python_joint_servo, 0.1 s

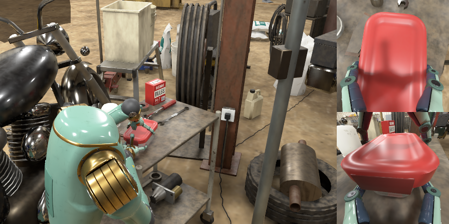R joints 35 -16 -77 85 -26 -42 136, 323 312 727, 59 77 -24, 80 -61 0, 68, tips 0 -40 97, 0 38 97. L joints 11 47 11 134 26 -112 148, 359 352 761, 38 39 -84, 71 -71 0, 83, tips 0 54 93, 0 -54 94. Torso joints 193. Camera -108 -757 1450, 42 79 -45, 89 -46 3
right.servo_j([0.619, -0.285, -1.344, 1.485, -0.452, -0.726, 2.377])
right.gripper.move(0.068)
right.move_thumb(0.000, -0.040, 0.097)
right.move_index(0.000, 0.038, 0.097)
left.servo_j([0.199, 0.816, 0.195, 2.335, 0.462, -1.951, 2.580])
left.gripper.move(0.083)
left.move_thumb(0.000, 0.054, 0.093)
left.move_index(0.000, -0.054, 0.094)
torso.move(0.193)

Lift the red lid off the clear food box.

right.servo_j([0.618, -0.288, -1.343, 1.482, -0.455, -0.726, 2.379])
right.gripper.move(0.052)
right.move_thumb(0.000, -0.018, 0.097)
right.move_index(0.000, 0.003, 0.092)
left.servo_j([0.213, 0.817, 0.193, 2.342, 0.467, -1.969, 2.585])
left.gripper.move(0.082)
left.move_thumb(0.000, 0.047, 0.096)
left.move_index(0.000, -0.041, 0.098)
